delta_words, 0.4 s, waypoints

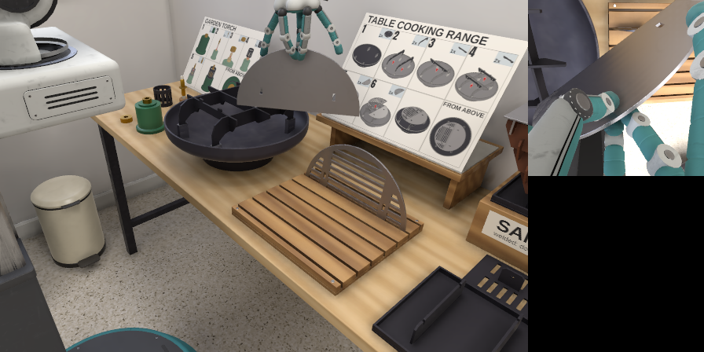R 82 245 934, 8 99 -10, -23 -8 -97, 0, tips 0 -9 147, 89 -29 145, 5 5 149, -6 5 146, -89 -29 145. Base. Camera 568, 1 53 85, 100 -1 0

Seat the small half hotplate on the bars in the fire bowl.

R left 55 up 4 away 47 tipaway 1 ccw 18 open 20t500526481i500500500m482474477r513485487l500500500 B500500500
